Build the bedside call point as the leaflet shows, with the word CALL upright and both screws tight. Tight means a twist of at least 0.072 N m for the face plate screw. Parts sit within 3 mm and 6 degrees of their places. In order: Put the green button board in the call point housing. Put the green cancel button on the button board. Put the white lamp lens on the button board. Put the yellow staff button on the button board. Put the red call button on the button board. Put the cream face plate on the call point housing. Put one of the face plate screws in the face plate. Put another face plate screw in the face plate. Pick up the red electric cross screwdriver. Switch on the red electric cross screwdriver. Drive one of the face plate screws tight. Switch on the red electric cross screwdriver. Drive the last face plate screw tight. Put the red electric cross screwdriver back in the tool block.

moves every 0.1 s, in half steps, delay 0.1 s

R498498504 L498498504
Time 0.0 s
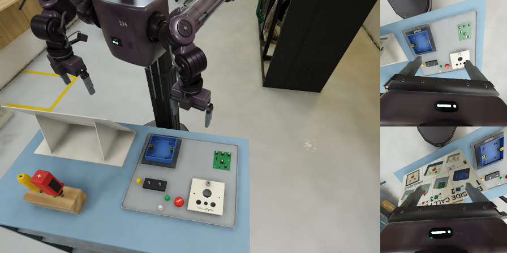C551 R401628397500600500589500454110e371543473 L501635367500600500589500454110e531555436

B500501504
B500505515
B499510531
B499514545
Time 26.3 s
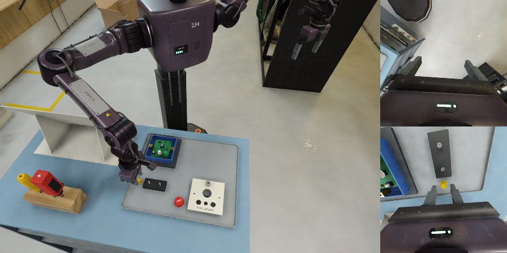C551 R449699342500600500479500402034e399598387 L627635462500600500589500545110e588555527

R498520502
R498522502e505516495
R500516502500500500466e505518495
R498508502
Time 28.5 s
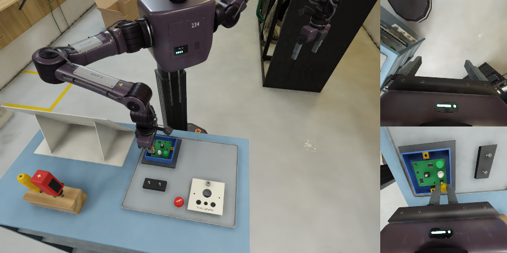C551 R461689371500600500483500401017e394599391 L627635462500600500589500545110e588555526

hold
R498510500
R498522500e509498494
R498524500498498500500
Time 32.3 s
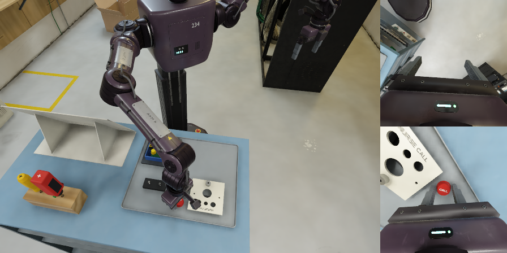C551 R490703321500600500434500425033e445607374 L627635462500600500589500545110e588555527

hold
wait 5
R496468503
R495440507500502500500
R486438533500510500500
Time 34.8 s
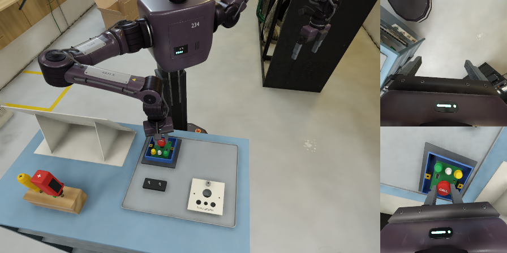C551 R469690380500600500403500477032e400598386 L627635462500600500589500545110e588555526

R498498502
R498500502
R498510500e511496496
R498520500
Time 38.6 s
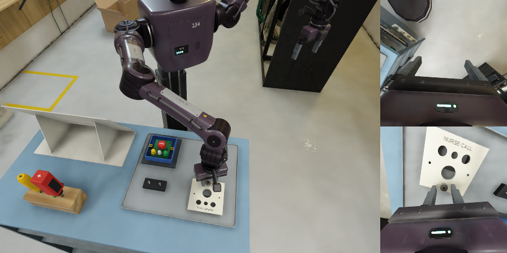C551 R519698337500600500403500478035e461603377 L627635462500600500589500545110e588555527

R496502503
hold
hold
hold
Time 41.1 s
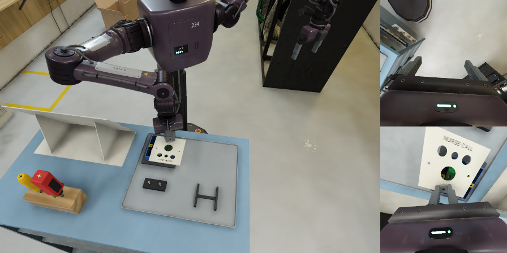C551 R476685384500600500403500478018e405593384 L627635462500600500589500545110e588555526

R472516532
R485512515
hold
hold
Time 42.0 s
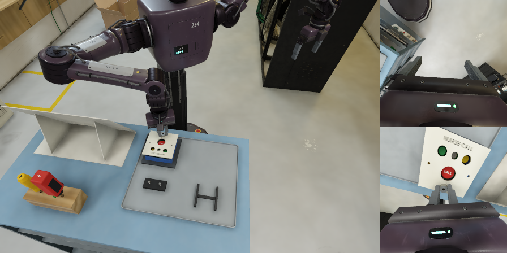C551 R471688390500600500403500478018e402595385 L627635462500600500589500545110e588555526

R498522500
R498518500498500500513
R496510501500500500500
hold
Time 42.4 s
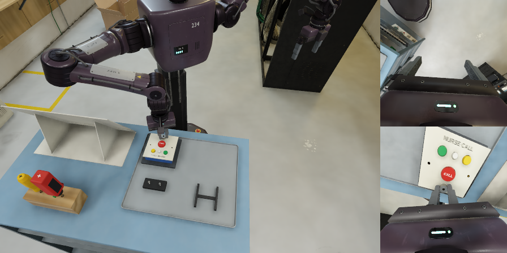C551 R471693390499600499403499477018e403597385 L627635462500600500589500545110e588555526

R498500502
hold
hold
hold
hold
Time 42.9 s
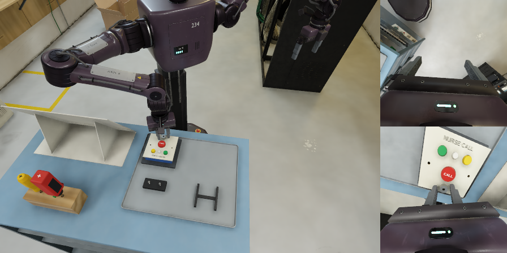C551 R471693390499600500403499477031e403597385 L627635462500600500589500545110e588555526

R498476500
R497458495500500500493
R489468466500496500500
R482490432500492500500
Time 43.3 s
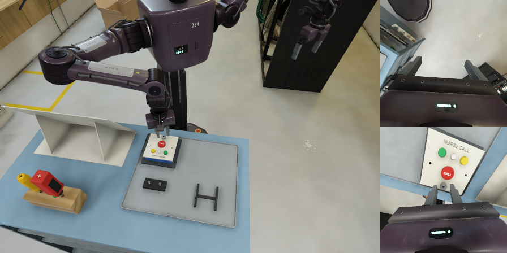C551 R470687386500600499403499475031e401595386 L627635462500600500589500545110e588555526

R479502415500490500500
R477504409500490500500e496494503
R477502407500490500500
R479498406500490500500
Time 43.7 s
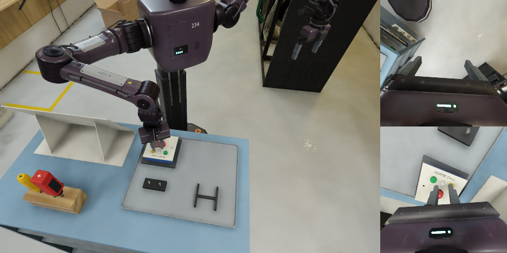C551 R465688363500600500406500467024e400595387 L627635462500600500589500545110e588555526

R477502409500490500500
R478508411498488498500
R480520420498490498500
R485530434500492500500
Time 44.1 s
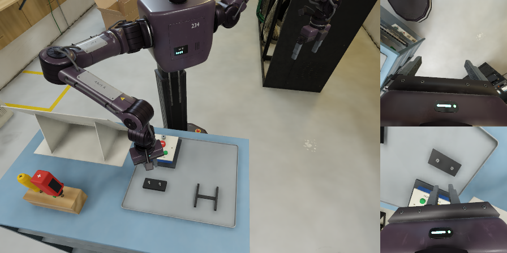C551 R461690346500600500408500460024e404595385 L627635462500600500589500545110e588555526

R489532453500494500500
R493526475498496500500
R496516491
hold
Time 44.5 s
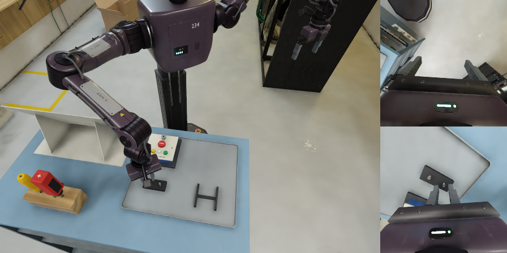C551 R460696339500600500410500457024e407597382 L627635462500600500589500545110e588555527

hold
hold
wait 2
R500498502
R502498502
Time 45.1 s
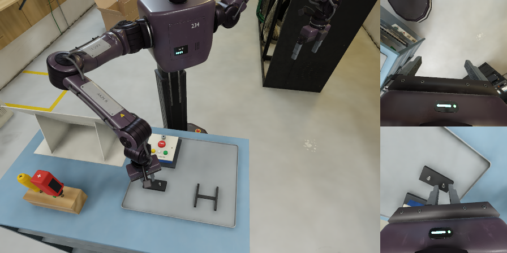C551 R460696339500600500410500457024e407597382 L627635462500600500589500545110e588555527

hold
hold
hold
R496506503
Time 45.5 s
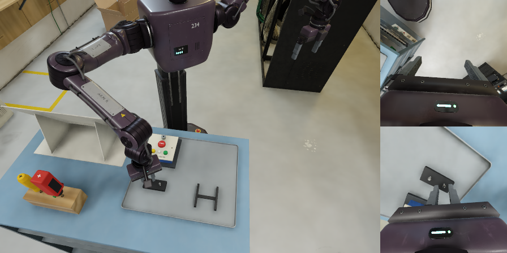C551 R460696339500600500410500457024e408597382 L627635462500600500589500545110e588555527

R496514503
R496514503
R498510502500500498476
R498506502
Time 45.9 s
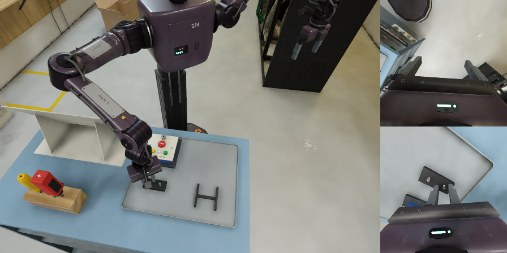C551 R460699339500600500410500457024e408598382 L627635462500600500589500545110e588555527

R498502502500500500500
R498500500e509492496
hold
hold
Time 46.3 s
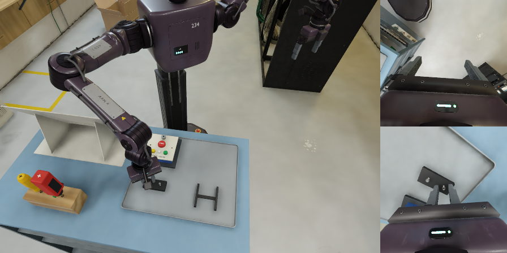C551 R460699339500600500410500457024e408597382 L627635462500600500589500545110e588555527

hold
hold
hold
hold
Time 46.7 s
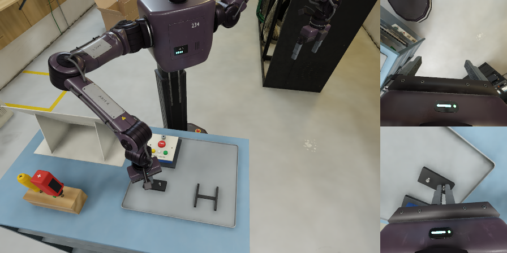C551 R460700339500600500410500457008e408598382 L627635462500600500589500545110e588555527

R498456502
R502418508
R517430533500492500500
R533462563500484500500
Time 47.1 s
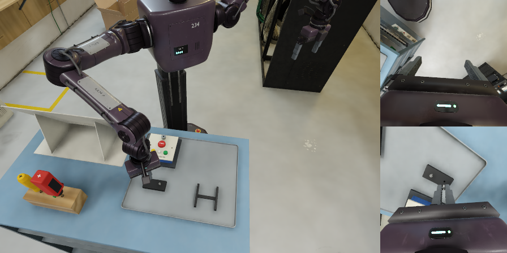C551 R462688342500600500411500455008e405594384 L627635462500600500589500545110e588555527

R542478577500482500500
R547482582500480502500
R548490584502480502500
R546496585502480500500e523488491
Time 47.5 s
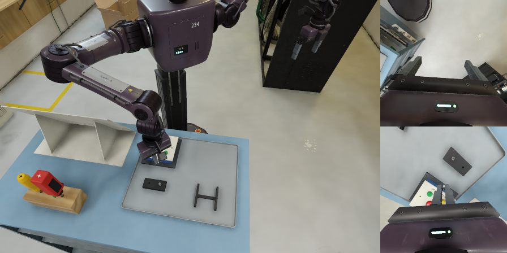C551 R473684362499600500419500441008e406592384 L627635462500600500589500545110e588555526

R543502579500480498500
R536504568500484500500
R527512552502488500500
R517516531
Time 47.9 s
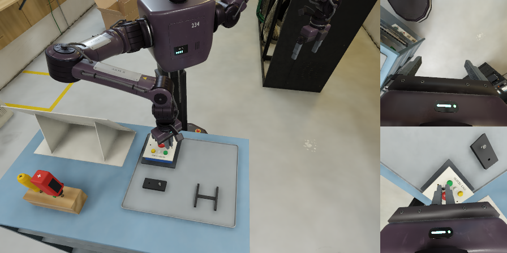C551 R480685374500600500426500433008e411591382 L627635462500600500589500545110e588555526

R507512515500498500500
hold
hold
hold
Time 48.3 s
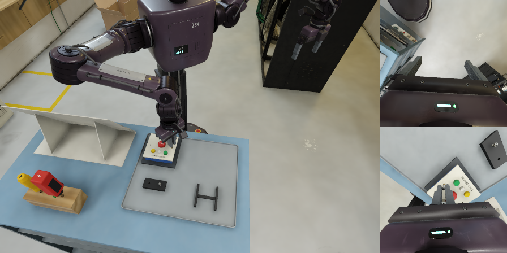C551 R481687376500600500427500432008e413591381 L627635462500600500589500545110e588555526

hold
hold
R496500501
hold
R496498501
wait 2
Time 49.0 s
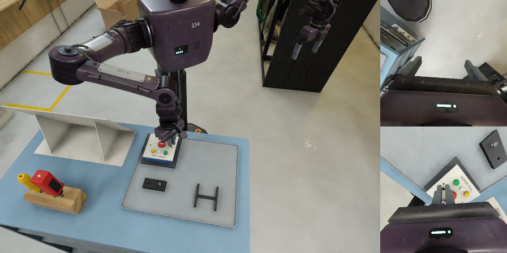C551 R481687376500600500427500432008e413591381 L627635462500600500589500545110e588555526

R498504500
R500510502
R500512502
R498510500500498498500
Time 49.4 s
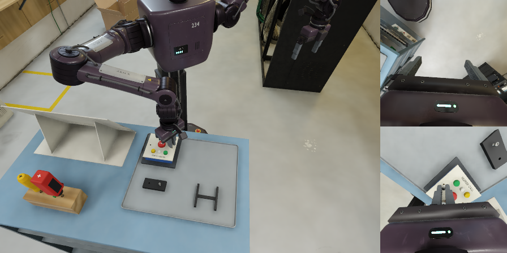C551 R481689376499600500427499432008e413592381 L627635462500600500589500545110e588555526

R498512500
R498514502
R498508502
hold
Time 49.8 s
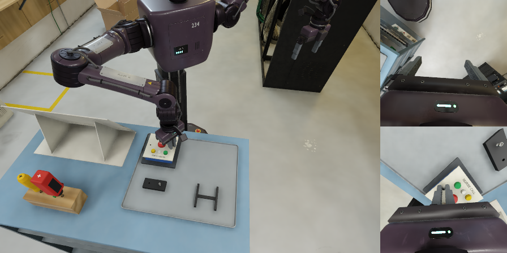C551 R481691376500600500427500431008e413594380 L627635462500600500589500545110e588555527

hold
R498508500
R498514500500500500511
hold
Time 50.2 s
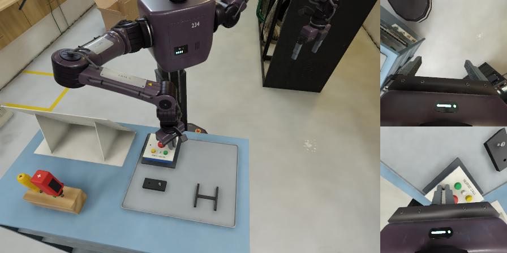C551 R481693376500600500427500431008e414594380 L627635462500600500589500545110e588555527

R498502502
hold
hold
hold
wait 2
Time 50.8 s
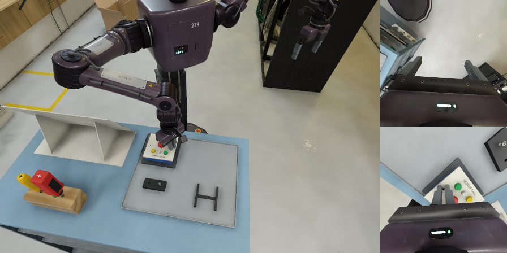C551 R481693376500600500427500431018e414594380 L627635462500600500589500545110e588555526

hold
hold
R498476500
R497456495500500500505
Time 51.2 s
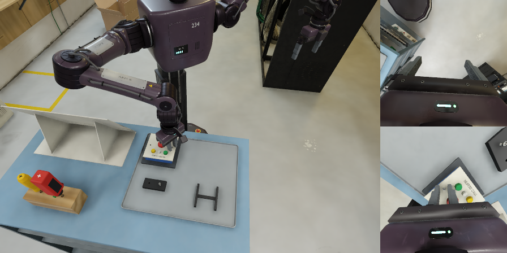C551 R481692376500600500427500431019e413594380 L627635462500600500589500546110e588555527

R489466466500502500500
R479490435500504500500e493494504
R473500416e498494502
R472502410500504500500
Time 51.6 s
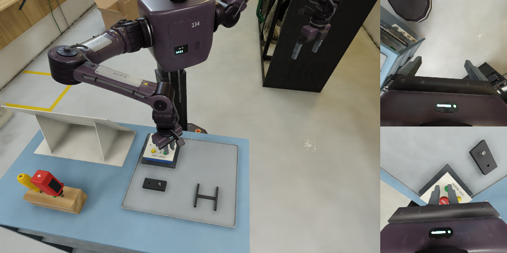C551 R478688363500600500426500433019e411592381 L627635462500600500589500545110e588555526

R474504409500504500500
R474508413500504500500
R474520424
R479530437498502500500
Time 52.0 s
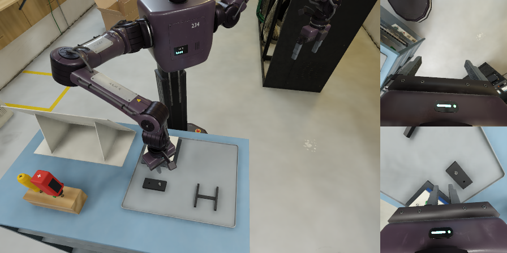C551 R472690344500600501424500435024e414593380 L627635462500600500589500545110e588555527

R487530456
R491526475500502500500
R496516491
hold
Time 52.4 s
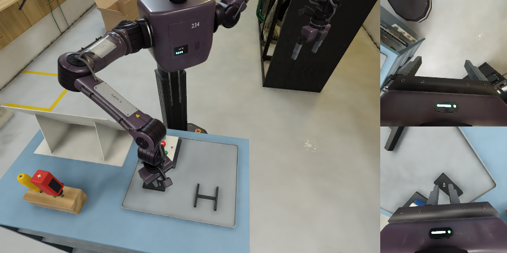C551 R471696337500600501423500436024e417596378 L627635462500600500589500545110e588555527

hold
hold
hold
hold
R496508501498500498500
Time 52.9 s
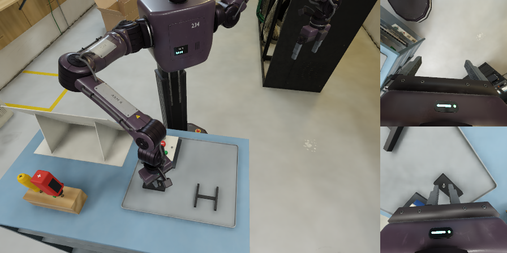C551 R471696337500600500423500436024e417596379 L627635462500600500589500545110e588555527

R496514501
R496514503
R498510502500500500476
hold
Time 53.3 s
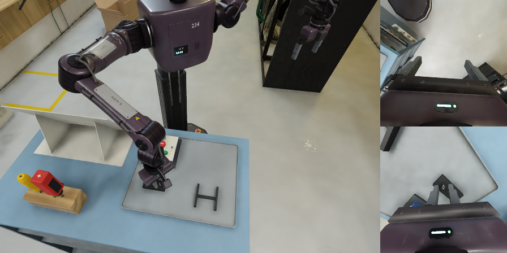C551 R470699337500600500423500436024e417597378 L627635462500600500589500545110e588555527

R498502500
hold
R498500502
hold
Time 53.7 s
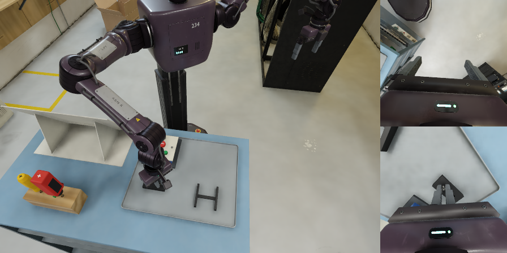C551 R470699337500600500423500436008e417597378 L627635462500600500589500545110e588555527

hold
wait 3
R498456502
R498420509e488462511
R487430537
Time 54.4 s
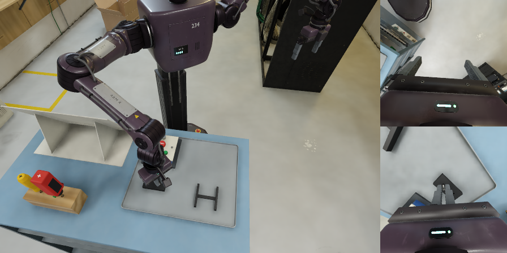C551 R470691337500600499423500436008e415593380 L627635462500600500589500545110e588555527

R478460572500498500500
R471476589500496500500
R468484594
R468492596502496502500
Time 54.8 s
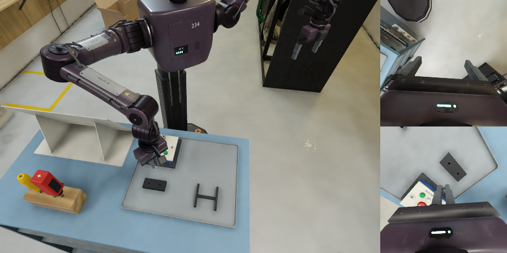C551 R465684355500600499425500434008e401593387 L627635462500600500589500545110e588555527

R470498596e453508530
R473500589502496500500e455508531
R474504583
R480512561500498500500
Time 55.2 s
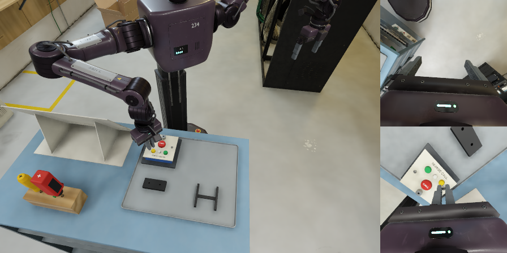C551 R458685377500600500426500432008e390596394 L627635462500600500589500545110e588555526

R487516537
R493512518
R499504506
hold
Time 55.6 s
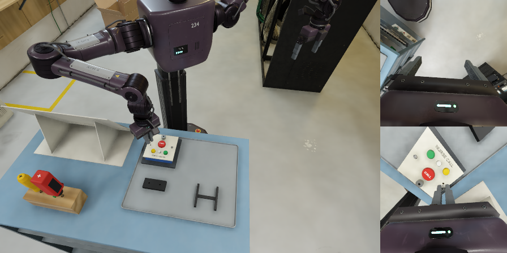C551 R457687380500600500427500432008e389597395 L627635462500600500589500545110e588555526

hold
hold
hold
R498504500498500502500
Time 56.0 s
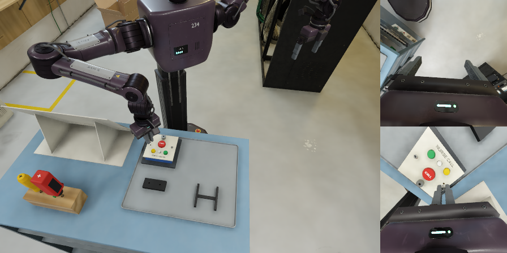C551 R457687380500600500427500432008e389597395 L627635462500600500589500545110e588555526

R498510498499500504500
R498512498499498504500
R498510500
R498512502
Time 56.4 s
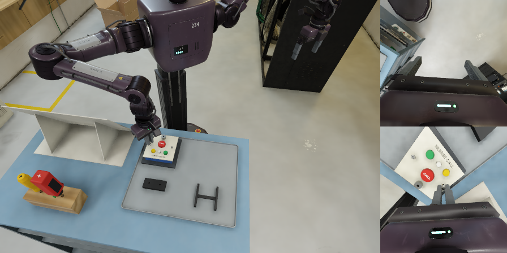C551 R457689379498600499427497431008e391597393 L627635462500600500589500545110e588555526

R498514502
hold
R498502500
hold
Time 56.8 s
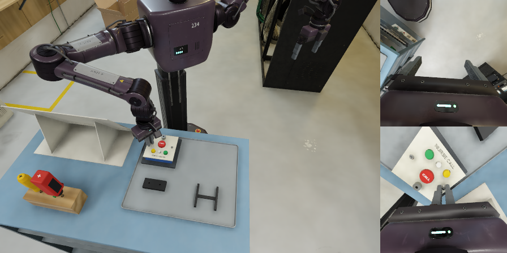C551 R457692380498600499427497431008e391598393 L627635462500600500589500545110e588555526

hold
R498506502
R498512502500502500511
hold
R498502500
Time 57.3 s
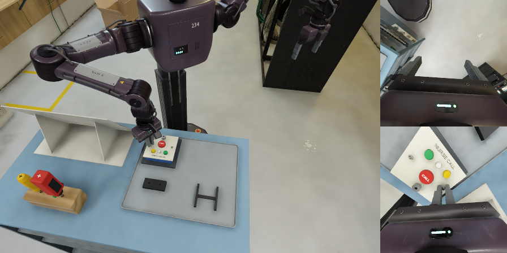C551 R457693380498600499427498432008e391598393 L627635462500600500589500545110e588555526

hold
hold
hold
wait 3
R500500502
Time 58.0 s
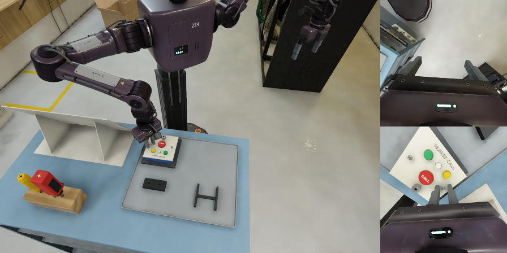C551 R457693380497600499427497432019e392598392 L627635462500600500589500545110e588555526

hold
R498498502
hold
R498494502
R498476502
